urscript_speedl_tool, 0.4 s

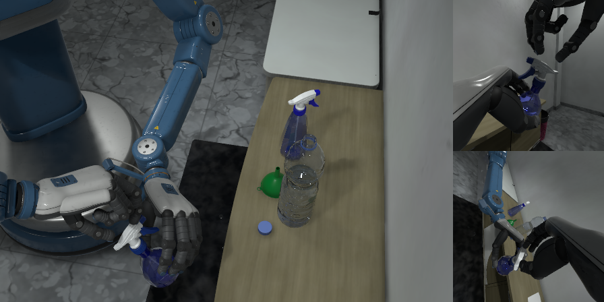R -214 882 503, 42 90 -13, 72 -24 65, 34, tips 21 39 176, 33 94 178, 9 94 178, -14 57 94, -30 55 85. L -153 1025 486, -13 50 -86, -64 62 45, 66, tips 20 -22 177, 30 -107 178, 6 -111 179, -18 -106 173, -39 -106 155. Camera 1151, 0 79 61, 100 0 0

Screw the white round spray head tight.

speedl(in_tool([0.001, 0.004, 0.001, 0.00, -0.02, -1.69]), a=5) # right
rq_move(192) # right
set_thumb([0.000, 0.000, 0.000]) # right
set_index([0.000, 0.000, 0.000]) # right
set_middle([0.000, 0.000, 0.000]) # right
set_ring([0.000, 0.000, 0.000]) # right
set_little([0.000, 0.000, 0.000]) # right
speedl(in_tool([-0.001, -0.001, -0.001, 0.00, 0.00, 0.00]), a=5) # left
rq_move(159) # left
set_thumb([0.004, 0.001, 0.002]) # left
set_index([0.000, 0.000, 0.000]) # left
set_middle([0.000, 0.000, 0.000]) # left
set_ring([0.001, 0.002, -0.003]) # left
set_little([0.000, 0.000, 0.000]) # left
